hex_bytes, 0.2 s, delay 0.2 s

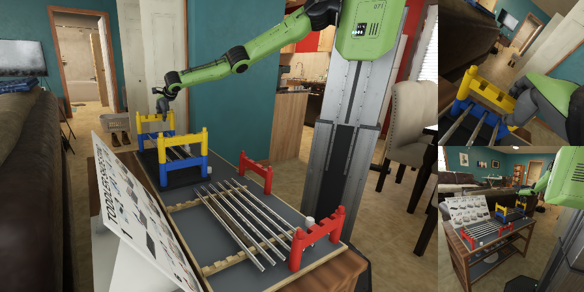R -268 253 1094, -9 99 14, -49 -17 86, 34, tips 15 22 125, 23 71 126, 6 72 126, -10 40 66. Base. Camera 441, 1 34 94, 100 -3 0

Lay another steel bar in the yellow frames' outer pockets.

80182072E7A37BE7F5A37800800800800800800800800800800800800800800800
